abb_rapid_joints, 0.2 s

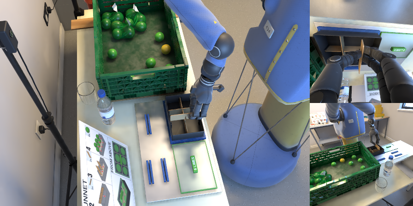R joints 114 10 -108 135 -69 -7 134, 518 71 112, 26 6 -96, 18 98 11, 0, tips 0 -9 176, 15 10 178, -15 10 178. Torso joints 560. Camera 881 712 1250, -17 -54 -83, -94 34 -3
MoveAbsJ [114.2,10.1,-108.3,134.9,-68.8,-7.1,134.1], vmax, fine, tool0;
g_MoveTo 0.0;
Set_thumb [0.0,-8.9,176.2];
Set_index [15.2,10.4,177.9];
Set_middle [-15.2,9.6,178.4];
Set_torso [559.6];

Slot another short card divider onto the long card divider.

MoveAbsJ [114.2,8.5,-108.9,135.1,-69.6,-8.2,134.4], vmax, fine, tool0;
g_MoveTo 0.1;
Set_thumb [0.0,19.2,159.8];
Set_index [15.2,-11.2,167.3];
Set_middle [-15.2,-14.7,166.6];
